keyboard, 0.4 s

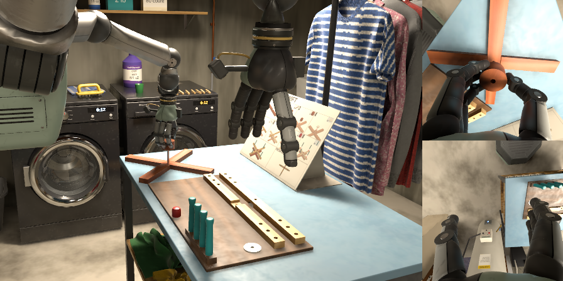R 91 201 668, 0 100 0, -37 0 93, 126, tips 0 -75 145, 23 74 147, 0 74 147, -23 74 147. L -150 482 1561, -1 100 -2, 39 3 92, 39, tips 0 30 144, 23 -14 147, 0 -27 147, -23 -15 147. Base. Camera 580, 1 29 96, 100 -2 0

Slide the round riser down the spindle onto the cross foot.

L> f38 x15
